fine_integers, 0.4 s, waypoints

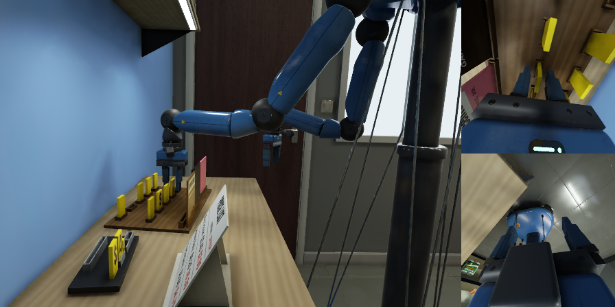R 433 -159 81, 0 0 -100, 0 -100 0, 94. L 583 315 47, 0 0 -100, 89 45 0, 32. Base. Camera -108 1079 326, 51 -84 -16, -85 -52 3
43271,-15920,8136,31413,-1,-5,9400,58292,31513,4690,-16504,-26724,28,3199,0,0,0

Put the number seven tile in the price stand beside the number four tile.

43273,-15935,8128,31415,-1,-3,9400,58294,31512,4201,-16517,-26742,-11,302,6,-6,-2
